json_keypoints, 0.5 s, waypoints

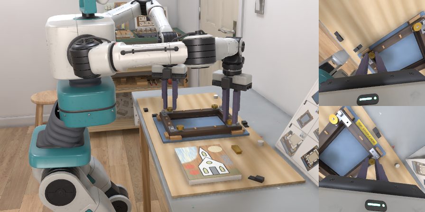R 528 -136 849, 0 0 -100, 62 -79 0, 24. L 356 56 849, 0 0 -100, 88 -48 0, 24. Base. Camera 18 -1316 1350, 20 92 -33, 98 -22 -3
{"right": {"points": [527.8, -135.7, 969.3, 514.1, -118.6, 849.3, 541.4, -153.2, 849.3]}, "left": {"points": [356.6, 56.2, 968.9, 375.9, 45.6, 848.8, 336.9, 66.9, 848.9]}, "base": [0.0, 0.0, 0.000]}

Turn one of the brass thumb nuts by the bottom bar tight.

{"right": {"points": [527.8, -135.6, 968.8, 524.1, -127.2, 848.7, 532.3, -145.9, 848.8]}, "left": {"points": [356.5, 56.1, 969.0, 371.4, 42.5, 849.0, 341.2, 69.8, 849.0]}, "base": [-0.2, 0.0, 0.000]}
